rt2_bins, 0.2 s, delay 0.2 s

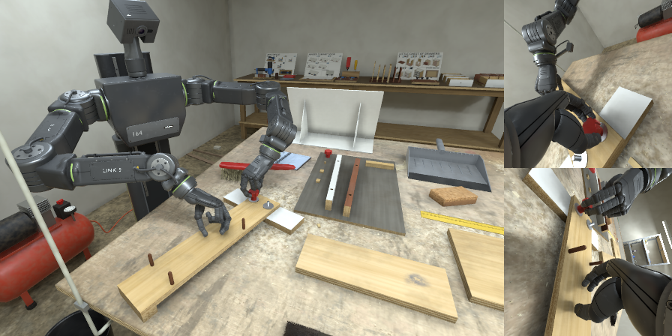R 615 -43 45, 42 -18 -89, 42 91 2, 28, tips 12 19 104, 20 59 105, 6 60 105, -8 34 56, -18 33 50. L 551 134 61, 0 0 -100, 5 100 0, 20, tips 14 -22 104, 22 -54 105, 6 -56 105, -8 -36 47, -18 -35 43. Base. Camera 1089 -268 476, -72 53 -45, 61 79 -3

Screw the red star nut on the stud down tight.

0 128 128 128 128 128 128 161 128 128 128 128 128 128 128 128 128 128 128 128 128 128 128 128 129 128 128 128 94 236 128 128 128 128 128 128 128 128 128 128 128 128 128 128 128 128 128 128
